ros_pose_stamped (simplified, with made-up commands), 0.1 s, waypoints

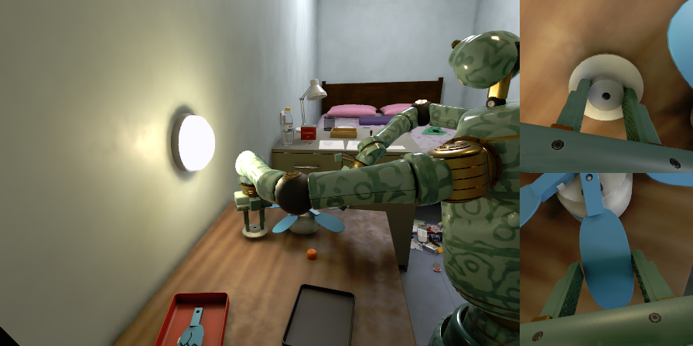R 489 86 849, 23 51 -83, 91 -42 -1, 55. L 618 348 812, 0 0 -100, -47 -88 0, 37. Base. Camera -99 898 1317, 73 -59 -34, -64 -76 -5
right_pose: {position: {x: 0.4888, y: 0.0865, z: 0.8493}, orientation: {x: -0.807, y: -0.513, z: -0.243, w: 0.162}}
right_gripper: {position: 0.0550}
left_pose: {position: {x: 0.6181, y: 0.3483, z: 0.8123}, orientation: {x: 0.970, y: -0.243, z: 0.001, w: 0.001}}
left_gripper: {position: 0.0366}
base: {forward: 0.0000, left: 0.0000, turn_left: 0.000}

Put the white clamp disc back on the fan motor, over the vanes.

right_pose: {position: {x: 0.4887, y: 0.0865, z: 0.8498}, orientation: {x: -0.807, y: -0.513, z: -0.243, w: 0.162}}
left_pose: {position: {x: 0.6150, y: 0.3313, z: 0.8909}, orientation: {x: 0.956, y: -0.293, z: 0.003, w: 0.001}}
left_gripper: {position: 0.0003}
base: {forward: 0.0001, left: -0.0001, turn_left: 0.000}
